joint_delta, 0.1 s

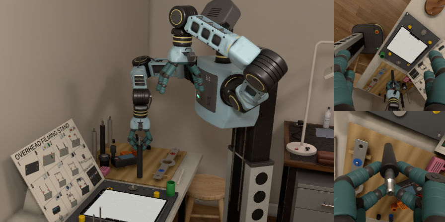R joints 83 54 -102 131 -105 80 -88, 339 -156 160, 0 -1 -100, 97 -23 0, 17, tips 19 -17 129, 19 17 130, -19 5 126, -19 -5 126. L joints 153 61 -107 116 -46 111 59, 312 235 512, 0 0 -100, 100 0 0, 112, tips 19 66 131, 19 -66 131, -19 -66 131, -19 66 131. Torso joints 744. Base. Camera 752 1418 820, -31 -91 -29, -95 31 4

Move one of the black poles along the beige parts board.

R489497491496477490504485t500527486i500460473m500475481r500527481 B500500500
